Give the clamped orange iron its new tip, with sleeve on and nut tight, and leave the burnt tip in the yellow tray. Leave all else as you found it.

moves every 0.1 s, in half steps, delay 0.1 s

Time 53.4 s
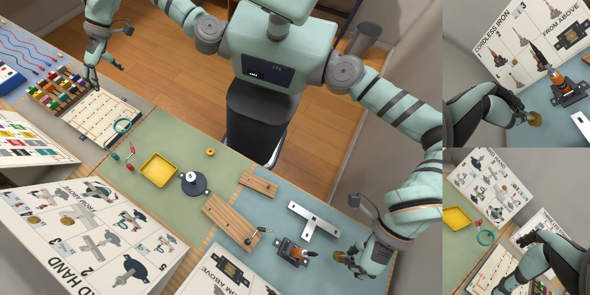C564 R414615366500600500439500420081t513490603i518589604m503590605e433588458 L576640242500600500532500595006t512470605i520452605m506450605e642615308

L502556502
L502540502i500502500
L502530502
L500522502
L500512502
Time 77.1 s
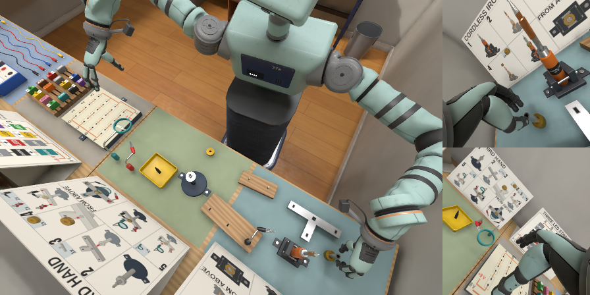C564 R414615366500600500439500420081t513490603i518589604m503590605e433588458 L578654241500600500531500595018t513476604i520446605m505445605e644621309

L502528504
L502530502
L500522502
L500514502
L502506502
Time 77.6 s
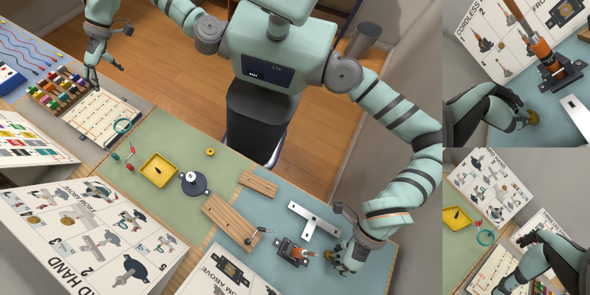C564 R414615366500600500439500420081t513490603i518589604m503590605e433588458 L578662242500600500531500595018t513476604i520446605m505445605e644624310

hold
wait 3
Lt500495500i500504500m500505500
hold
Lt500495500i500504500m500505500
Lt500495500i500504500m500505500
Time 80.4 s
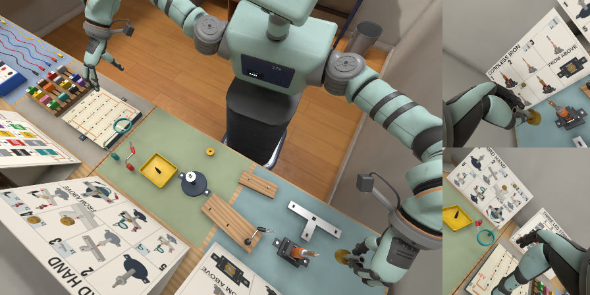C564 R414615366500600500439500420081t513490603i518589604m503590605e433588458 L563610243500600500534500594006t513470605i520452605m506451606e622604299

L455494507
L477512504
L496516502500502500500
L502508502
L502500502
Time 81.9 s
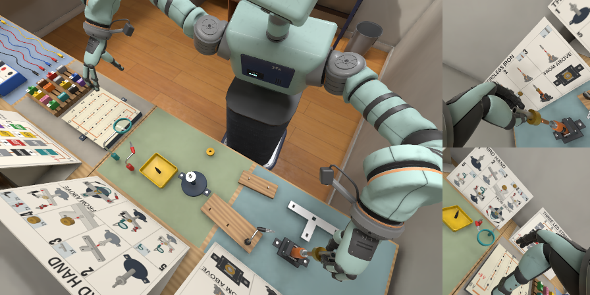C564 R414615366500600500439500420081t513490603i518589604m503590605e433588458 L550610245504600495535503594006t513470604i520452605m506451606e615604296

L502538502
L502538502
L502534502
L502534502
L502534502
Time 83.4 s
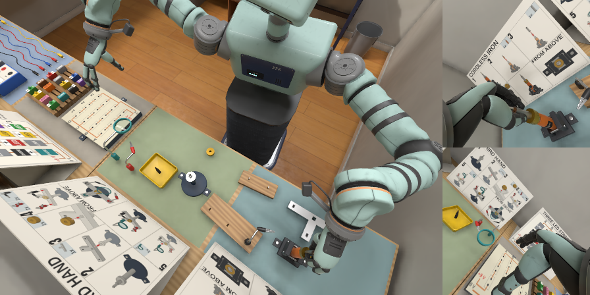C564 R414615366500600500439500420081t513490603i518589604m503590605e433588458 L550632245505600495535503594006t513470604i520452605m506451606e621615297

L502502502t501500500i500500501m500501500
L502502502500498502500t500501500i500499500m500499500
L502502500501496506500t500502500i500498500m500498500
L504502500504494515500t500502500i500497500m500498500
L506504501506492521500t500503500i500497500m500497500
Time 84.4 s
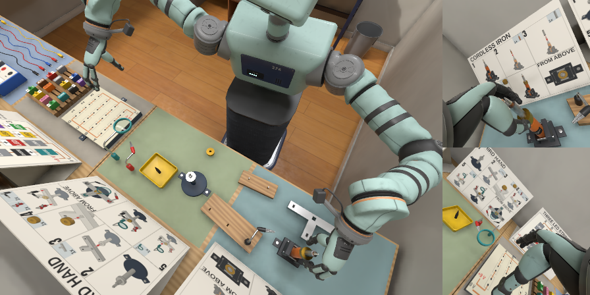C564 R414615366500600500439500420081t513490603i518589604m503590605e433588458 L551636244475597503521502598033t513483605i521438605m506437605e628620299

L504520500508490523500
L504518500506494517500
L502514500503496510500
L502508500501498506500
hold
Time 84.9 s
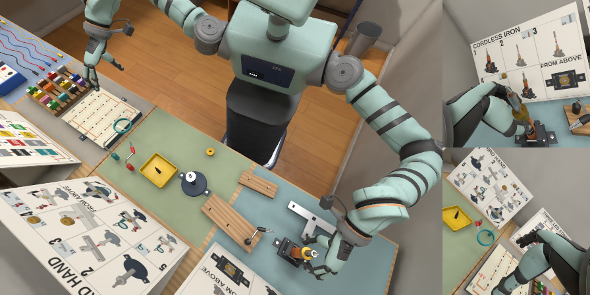C564 R414615366500600500439500420081t513490603i518589604m503590605e433588458 L551641244459591506514500599035t513485605i521437605m505436605e633624302

L502498502
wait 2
Lt500496500i499502500m500503500
L502496502t500494500i499504500m500505500
Li500504500
Lt500495500i500504500m500505500
Lt500500499i500504500m500505500
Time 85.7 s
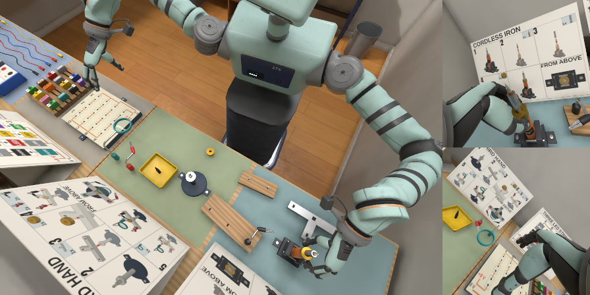C564 R414615366500600500439500420081t513490603i518589604m503590605e433588458 L551641244458591506514500599027t513480605i520440605m505440605e633625303

Lt500501500i500504500m500505500
Li500504500m501500500
L500496502500504500500t500496499i499500500m500501499
L500496502500530500500t501491498i499502499m500503498
L500496500500558500500
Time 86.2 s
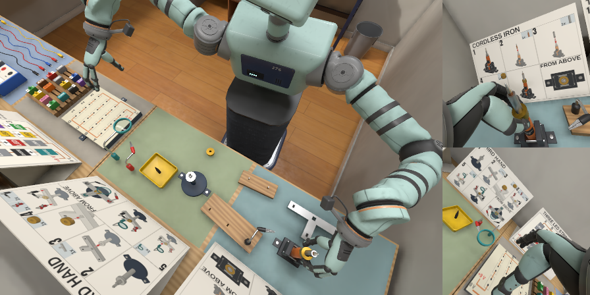C564 R414615366500600500439500420081t513490603i518589604m503590605e433588458 L551641244459591508518500598024t513480604i520443605m505443605e633625302

L500496498500570500500t500495499m500503499
L498496498498568502500
L498496500498544502500t499495499m500504499
L502494502500510500500t499493499
L504494504500470500500i500503500e513500505
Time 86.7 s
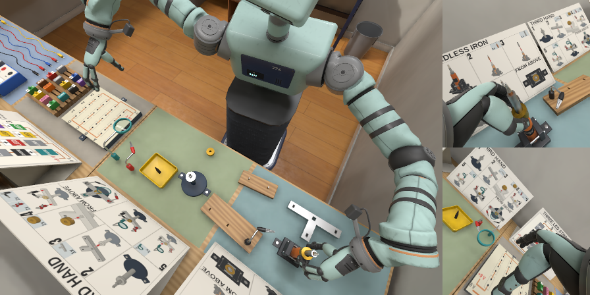C564 R414615366500600500439500420081t513490603i518589604m503590605e433588458 L551641244467590527564500577023t513479604i519444605m505444605e628628300

L503496506500440500500
L503496506500428500500
L503496506500426500500t501493499i500503499
L501496506500424500500
L501496506500424500500
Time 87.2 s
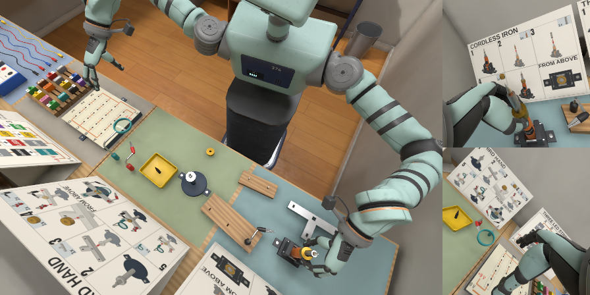C564 R414615366500600500439500420081t513490603i518589604m503590605e433588458 L551641244458591505511500599022t512478604i520444605m505443605e634624303

L501496506500426500500
L499496506500430500500
L501496506500456500500
L506496505
L503498506500498500500
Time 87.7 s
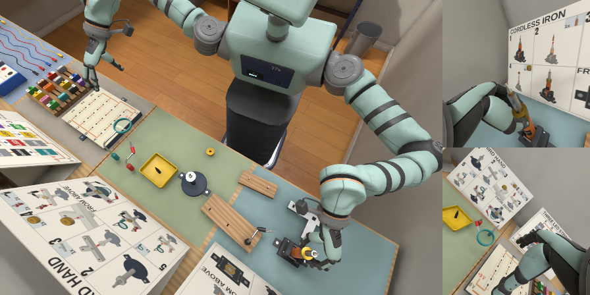C564 R414615366500600500439500420081t513490603i518589604m503590605e433588458 L551641245462591482458500591022t512478605i520443605m505443605e627619299

L499498506t500494498
L496496504i499504499
L496496502
L496496498
L500496496
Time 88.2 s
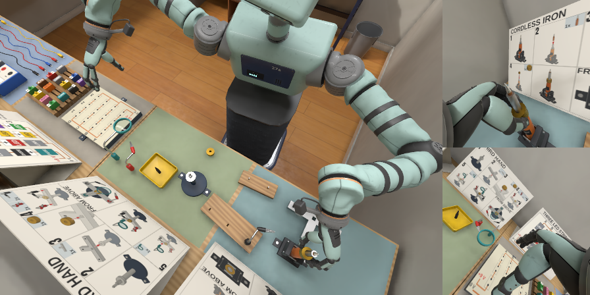C564 R414615366500600500439500420081t513490603i518589604m503590605e433588458 L550641245462591482457500590022t513478604i520443605m505443605e626619299

L504498496
L506498499
L506498503
L506498505
L503496506
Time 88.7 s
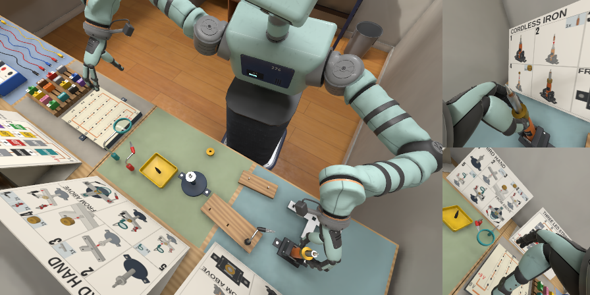C564 R414615366500600500439500421081t513490603i518589604m503590605e433588458 L551641244462591482457500590022t512479604i520444605m505444605e626619299

L501496506t500495499i500501500m500501500
L499496506t500494499m500502499
L498496504i500503499m500503499
L498496502t500494499i499504499m500504499
L498496498t499496499i499503499
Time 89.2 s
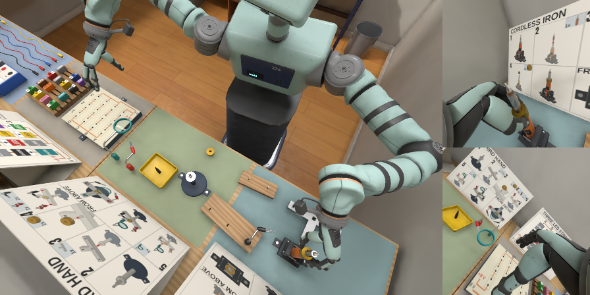C564 R414615366500600500439500420081t513490603i518589604m503590605e433588458 L551641245462591482457500590022t513478604i520443605m505443605e626619299

L500496498m500503499
L504496498500504500500i500502500m500503499
L504498500500526500500
L504500500500548500500i500501500
L504500500500558502500
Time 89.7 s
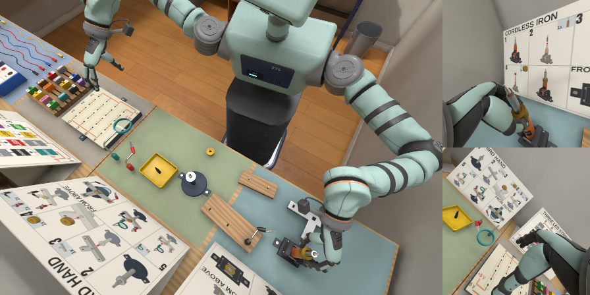C564 R414615366500600500439500420081t513490603i518589604m503590605e433588458 L550641244460591487470500595023t512479604i520444605m505443605e628620299

L504498498500562502500t501495499i499502499e523522515
L502498498500562500500t501494499m500504499
L500498498498556500500i499503499
L500496500498536500500
Lt500493499
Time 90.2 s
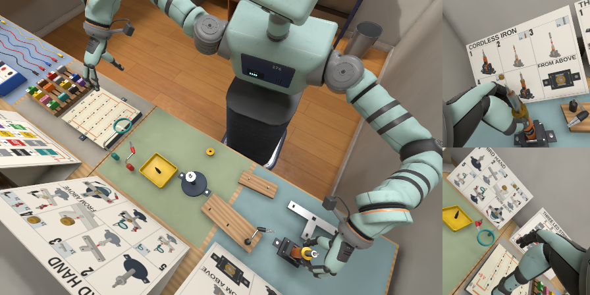C564 R414615366500600500439500420081t513490603i518589604m503590605e433588458 L551641244459591508520500598022t513479604i520444605m505444605e633624303

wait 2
L502498502
Lt499495499i500502500m500502499
Lt500498500i500501500m500501500
Lt500501500i500499500m500499500
Lt500502500i500499500m500499500
Lt500502500i500498500m500498500
Lt500503500i500497500m500497500
Lm500497500
Lm500497500
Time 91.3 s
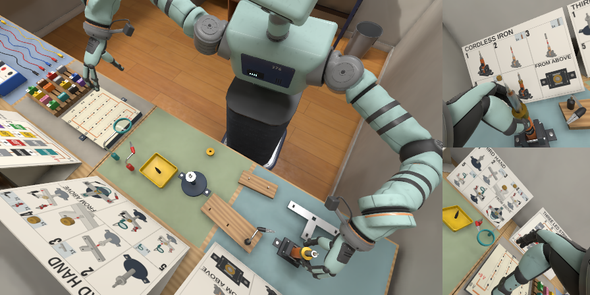C564 R414615366500600500439500420081t513490603i518589604m503590605e433588458 L551641244459591510525500597027t513481605i520441605m505441605e633625303

Li500499500
Lt500501500i500499500
L500496502500504502500i500499500m500499500
L500496500500528500500i500499500
L500496498500552500500
L500494498500562500500
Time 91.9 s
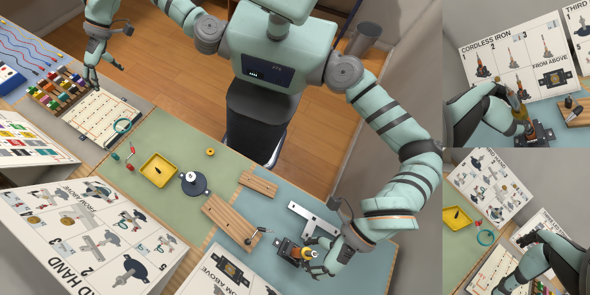C564 R414615366500600500439500420081t513490603i518589604m503590605e433588458 L551641244460591514534500594032t513483604i520439605m505438605e633626302

L500496498500560500500
L500496500500538500500
hold
hold
hold
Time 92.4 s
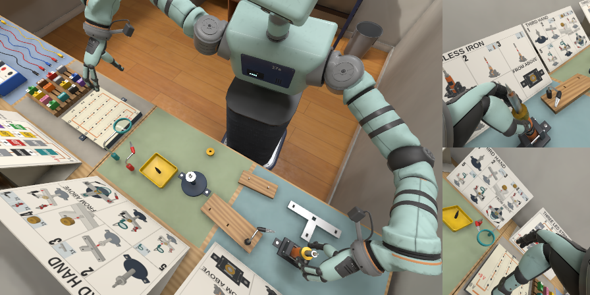C564 R414615366500600500439500420081t513490603i518589604m503590605e433588458 L551641244469591529568500573033t513483604i520438605m505438605e626628299

Lt500497500i500502500m500503500
Lt500495500i500504500m500505500
Lt500495500i500504500
Lt500495500i500504500m500505500
Lt500501500i500504500m500505500
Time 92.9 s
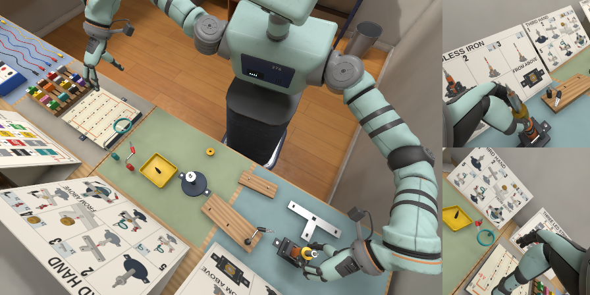C564 R414615366500600500439500420081t513490603i518589604m503590605e433588458 L551641244469591529568500573026t513480605i520441605m505442605e626628299

Lt500501500i500504500m501500500
Lt500497499i500501500m500501499
Lt500491498i500501499m500503498
L502498504500494500500
L504498504500468500500t501493499
L504496504500438500500
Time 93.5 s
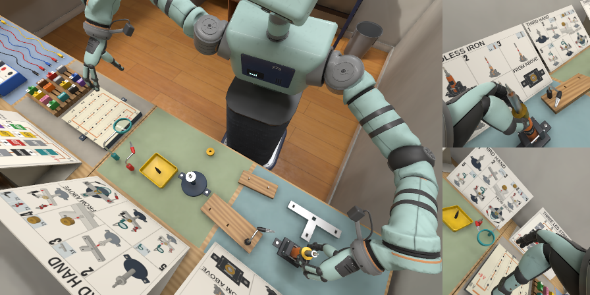C564 R414615366500600500439500420081t513490603i518589604m503590605e433588458 L551641244469591529567500574023t513479604i520443605m505443605e627628300

L503496506500424500500i499502500e531484513
L503496506500422502500t501493499i499503500
L501498506500422502500t501493498m500504499
L499496506500422500500t500492498i500504499
L499496506500422500500
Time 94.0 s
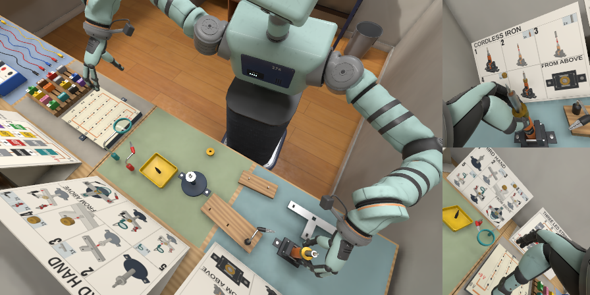C564 R414615366500600500439500421081t513490603i518589604m503590605e433588458 L551641244458591502506500600022t513478604i520443605m505443605e634622303

L499496506500428500500
L503496506500454500500
L506496505
L504498504
L499496506t500495499i499502499m500503499
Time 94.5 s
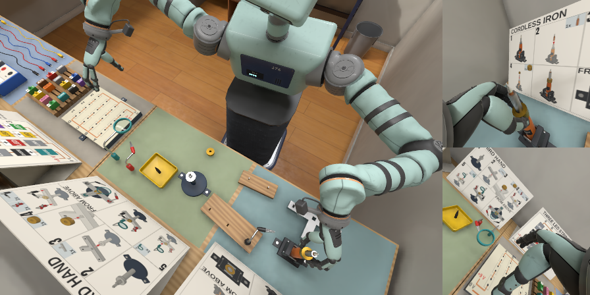C564 R414615366500600500439500420081t513490603i518589604m503590605e433588458 L551641245462591482457500590022t513478604i521443605m506443605e627619299

L496496504i499503499
L496496500t500494499i499504499m500504499
L498498498t500493499m500505499
L500498496
L502498496
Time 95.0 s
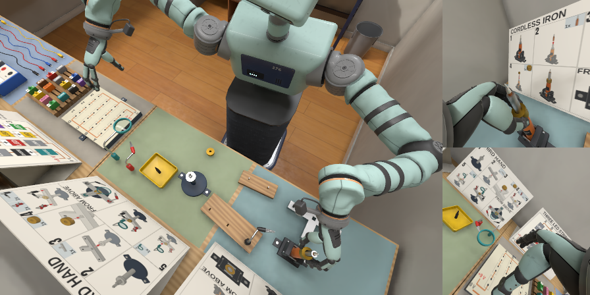C564 R414615366500600500439500420081t513490603i518589604m503590605e433588458 L550641244462591482457500590022t513478604i520443605m506443605e626619299

L504498498t501492498
L506498501
L506498505
L503496506
L501496506
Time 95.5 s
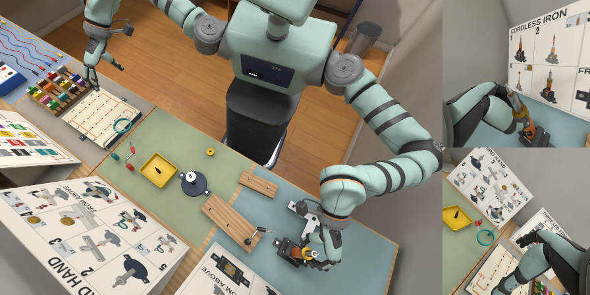C564 R414615366500600500439500420081t513490603i518589604m503590605e433588458 L551641244462591482457500590022t513479605i520444605m506444605e627619299

L499496506
L498496504
L498496500
L498496498
L500498498
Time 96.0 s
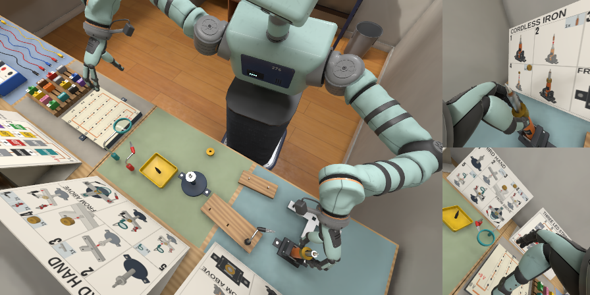C564 R414615366500600500439500420081t513490603i518589604m503590605e433588458 L551641245462591482457500590022t513478604i520443605m506443606e626619299

L502498498500504500500
L504498498500526500500
L504500500500548500500
L504500500500558502500
L502498498500562502500
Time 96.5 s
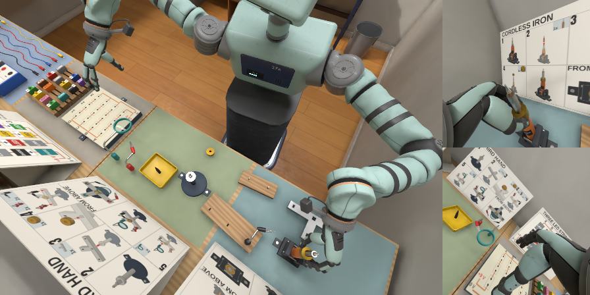C564 R414615366500600500439500420081t513490603i518589604m503590605e433588458 L551641244460591490475500597022t513478604i520444605m506444605e630620300

L502498498500562500500
L500498498498556500500
L500498500498536502500
hold
hold
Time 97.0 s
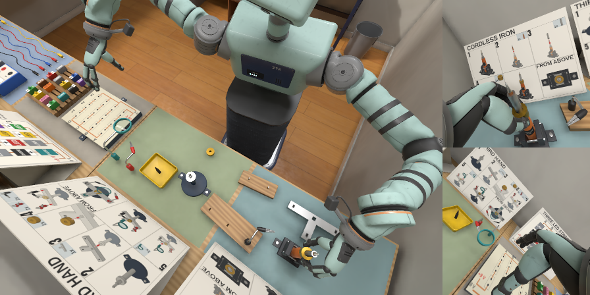C564 R414615366500600500439500420081t513490603i518589604m503590605e433588458 L551641244459591509523500597022t514478604i520444605m506444605e634623303

hold
L500498502500506498500t500496499i500501500m500502499
L500498502500510498500t500501500i500501500m500501500
L500498502500508500500i500499500m500499500
L502498502502504502500t500502500i500498500m500498500
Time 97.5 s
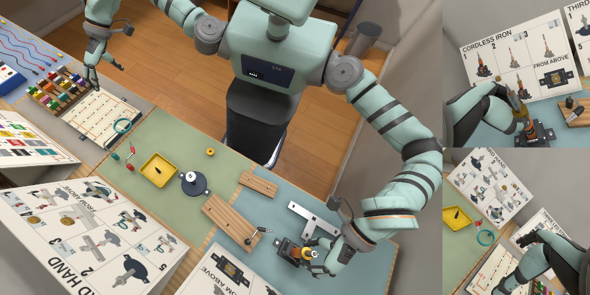C564 R414615366500600500439500420081t513490603i518589604m503590605e433588458 L551641244460591512529500596023t514479604i520443605m506443605e634624303

L504498502504502515500t500502500i500497500
L504498500509504527500i500498500m500498500
L506496499511504531500i500500499
L508496501509504531500i500501500
L510498505506502519500m500499500
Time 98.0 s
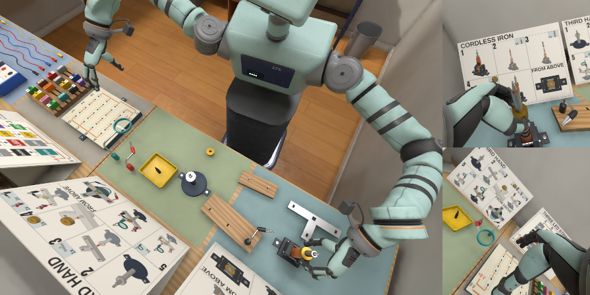C564 R414615366500600500439500420081t513490603i518589604m503590605e433588458 L551641244448584518533500595028t514481604i520441605m506441605e636627305

L505498513i500500501
L487496527500500502500
L471496529
L468496495m500505499
L480496458m500507499
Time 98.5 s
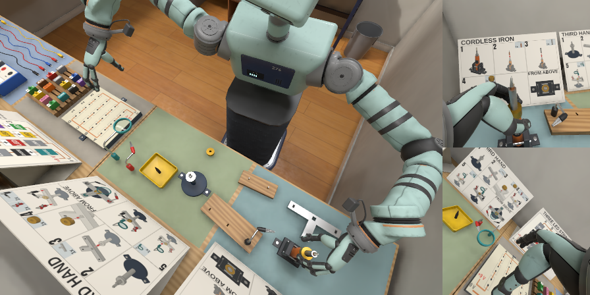C564 R414615366500600500439500420081t513490603i518589604m503590605e433588458 L549641247439576521533500594031t514481604i520440606m506435606e639629306

L508498467m500503500
L535500492t499500500i500499500m500501500
L544498485m500499500
L541498472t495495500
L539500508t496491499
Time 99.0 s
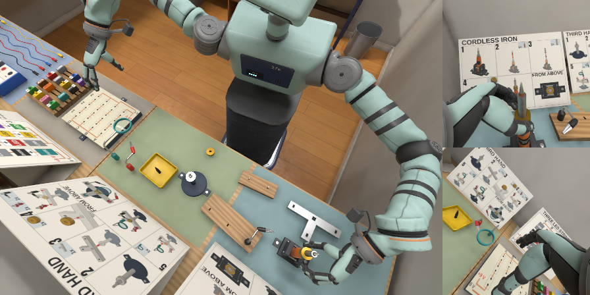C564 R414615367500600500439500420081t513490603i518589604m503590605e433588458 L551641241439576522534500594035t516489605i520440606m506441605e636630305

L533500550t498491499
L499496544t500497499
L466494518t501500500
L448496518t501502500
L449496527i500506499
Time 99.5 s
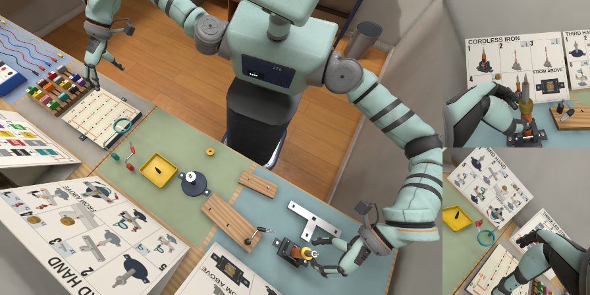C564 R415614366500600500439500420081t513490603i518589604m503590605e433588458 L555641245439576521533500594030t512480604i520435606m506440605e641628308

L462494496i500507499
L478496459i500502499m500506499
L510498467
L535500492i500499500m500501500
L544498485
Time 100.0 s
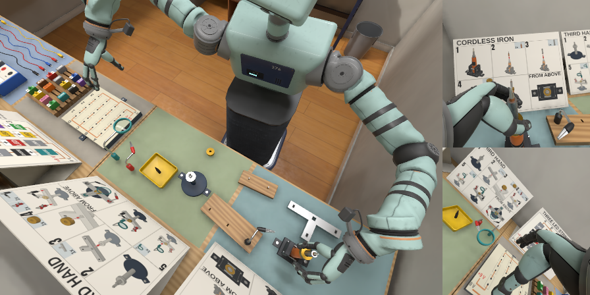C564 R414615367500600500439500420081t513490603i518589604m503590605e433588458 L547641242439576522534500594031t515484605i520441605m506440605e634630303

L541496472t496495499m500499500
L539498508t496491499
L533500552t498491499e551494534
L499496544t500498500e521500514
L464494516
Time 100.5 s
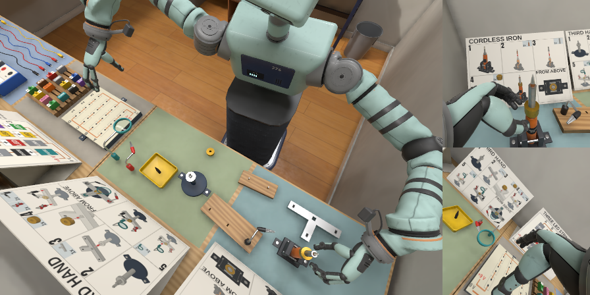C564 R414615366500600500439500420081t513490603i518589604m503590605e433588458 L557641244439576521533500594028t512481604i520440605m506440605e642629308

L448496518
L449496529t501501500
L462496498i500506500m500504500
L480494460i500502500m500506499
L510498467
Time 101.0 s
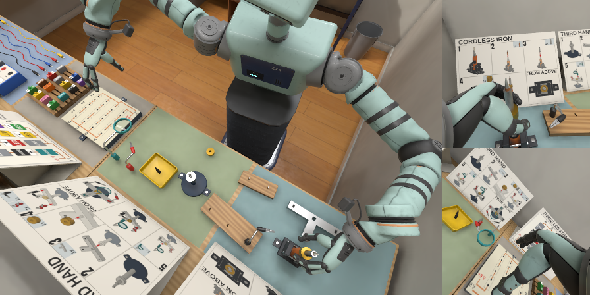C564 R414615366500600500439500421081t513490603i518589604m503590605e433588458 L547641246439577521533500594029t512481604i520440605m506438605e636630305

L535500490i500499500m500501500
L542498484m500499500
L539498474t496495500
L539498508t496491499
L535498550t497491499
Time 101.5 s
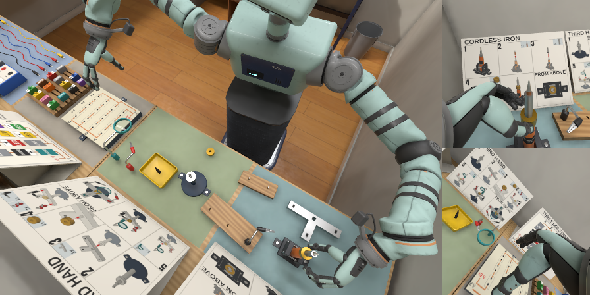C564 R414615367500600500439500420081t513490603i518589604m503590605e433588458 L552641240439576522534500594036t515489605i520440605m506440605e636630305

L499496544t500497500
L464496516t501500500
L448496518t501502500
L449496527i501506499
L460496496i500506499
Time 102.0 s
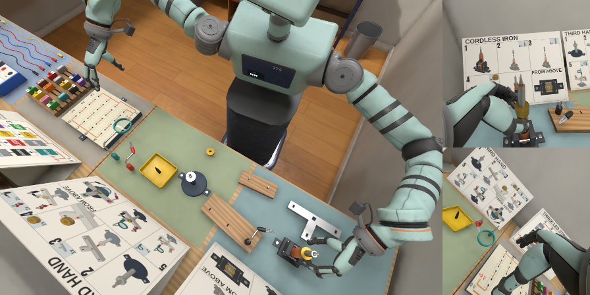C564 R414615366500600500439500420081t513490603i518589604m503590605e433588458 L552641246439576521533500594032t512481604i520435606m505436606e639629307

L478494459i500502500m500506499
L509498469
L535500492m500501500
L544498485t498496500i500499500
L541498472t497494500
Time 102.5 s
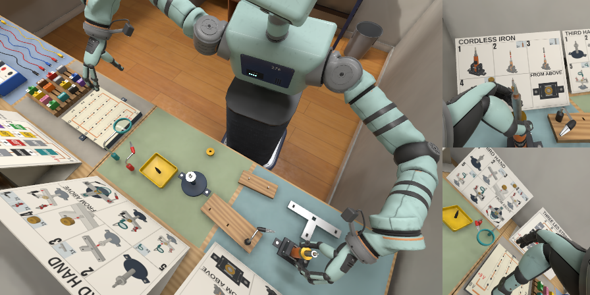C564 R414615367500600500439500420081t513490603i518589604m503590605e433588458 L549641242439576522534500594033t515486605i520440605m506440605e635630304

L539498508t497490499
L533498552t498490499
L501496544t500498499
L466496516t501501500
L448496518i500503500
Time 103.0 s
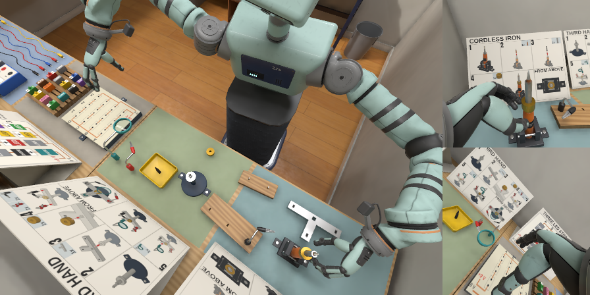C564 R414615366500600500439500420081t513490603i518589604m503590605e433588458 L557642245439577521533501594028t512479604i520437605m506440605e642628309

L449498527i500506499
L460496498i500507499
L478494459t500501500i500502500m500506499
L510496467
L533500496m500501500
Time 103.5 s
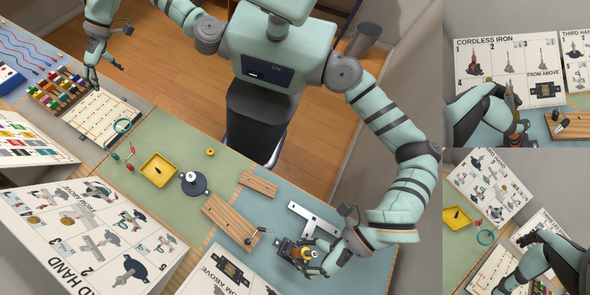C564 R414615367500600500439500421081t513490603i518589604m503590605e433588458 L546641243439576522534500594028t513481604i520441605m506440605e634630303

L533500510i500499500m500499500
L519498514t496496500m500499500
Lt497496500
L502496504t499498500
hold
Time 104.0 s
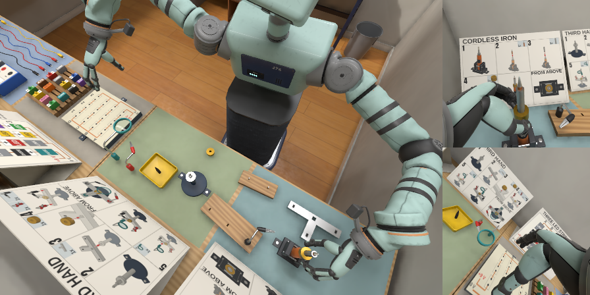C564 R414615366500600500439500420081t513490603i518589604m503590605e433588458 L551642244439576521534500594029t512482605i520440605m506440605e638630306

Lt501501500
hold
L505498509
L506498515
L489496525
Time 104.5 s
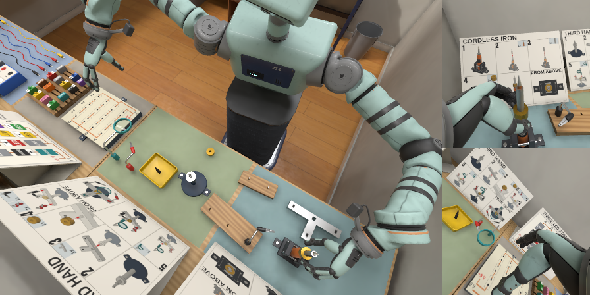C564 R414615366500600500439500420081t513490603i518589604m503590605e433588458 L552642245439576521534500594030t513482605i520439605m506439605e638629306

L471496529
L468496495i500503500m500505500
L479496457m500508499
L508498467m500503500
L535500492
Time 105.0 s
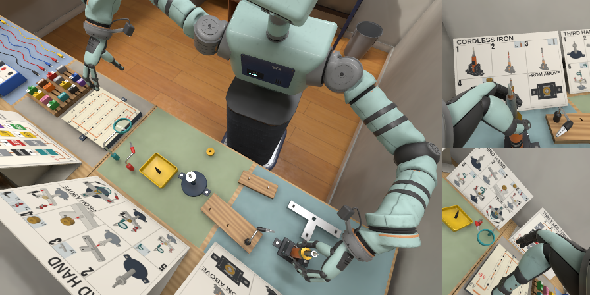C564 R414615367500600500439500420081t513490603i518589604m503590605e433588458 L546642242439576522534500594031t513484605i520440605m506440605e634630304

L544498485t498497500m500499500
L541496472t496495499
L541498509t495491499
L535500550t497490498
L499496544t500497500
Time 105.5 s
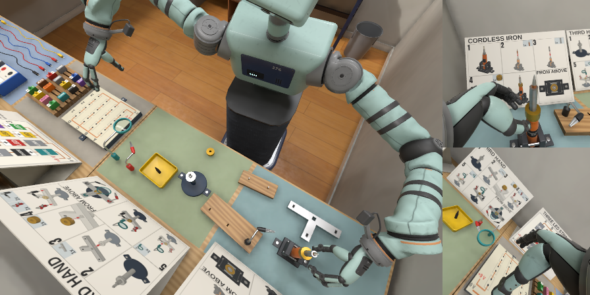C564 R414615366500600500439500420081t513490603i518589604m503590605e433588458 L557642242439576521533500594029t512482605i520440605m506440605e638629306

L466494512t501500500
L458496493
L471498489500502498500t501501500
L500496486
L522496484500498504500
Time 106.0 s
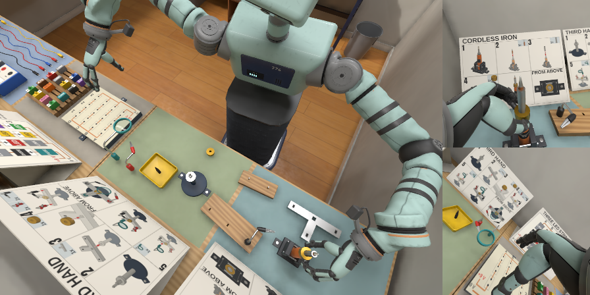C564 R414615366500600500439500420081t513490603i518589604m503590605e433588458 L551642243440577522534500594030t512482604i520440606m506440605e638629306

L527498495504482521500
L525502509506464537500e548520539
L522502519507458543500e553520548
L520500520506462541500
L510500515503478526500
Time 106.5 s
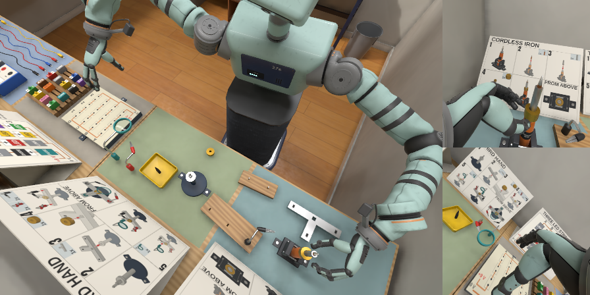C564 R414615366500600500439500420081t513490603i518589604m503590605e433588458 L557642243418557506508501600029t513481604i520440606m506440605e647632313

L503500508503492510500
hold
L500498502500500500500
hold
L502496502
